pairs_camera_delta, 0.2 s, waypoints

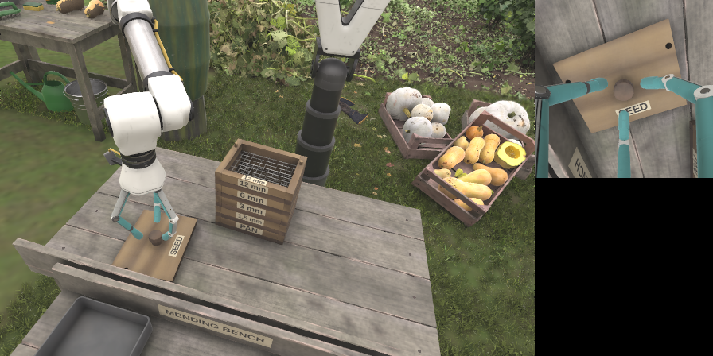R -256 116 740, -10 74 66, 85 -29 45, 49, tips 0 -31 200, 27 16 199, -27 16 200. Camera 1460, 10 -74 -66

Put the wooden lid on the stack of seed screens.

position x=-2 y=+13 z=+11 rotation rx=-0.1 ry=+0.0 rz=+0.0 grip=-7 thumb thumb_x=+0 thumb_y=+4 thumb_z=+0 index index_x=-4 index_y=-2 index_z=+0 middle middle_x=+4 middle_y=-3 middle_z=+0
